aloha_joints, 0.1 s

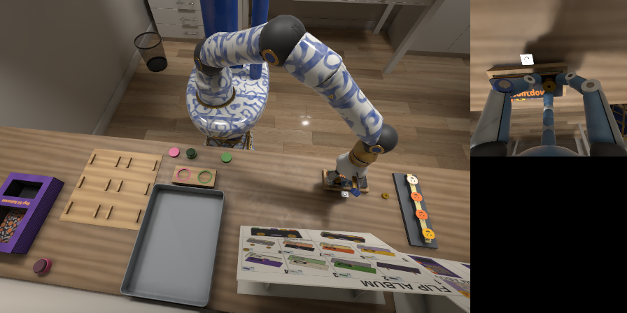R joints -46 50 19 78 -19 54 -166, 361 470 50, 1 0 -100, -57 -82 0, 28, tips 0 -23 146, 19 11 146, -19 10 146. Torso joints 513. Base. Camera 682 168 746, -47 -8 -88, -12 99 -2
[-0.798, 0.879, 0.336, 1.366, -0.325, 0.948, -2.900, 0.20, 0.000, -0.023, 0.146, 0.019, 0.011, 0.146, -0.019, 0.010, 0.146, 0.513, 0.000, 0.000, 0.000]

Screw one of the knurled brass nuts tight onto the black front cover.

[-0.798, 0.876, 0.336, 1.362, -0.326, 0.958, -2.901, 0.17, 0.000, -0.020, 0.147, 0.017, 0.009, 0.147, -0.017, 0.010, 0.147, 0.513, 0.000, 0.000, 0.000]
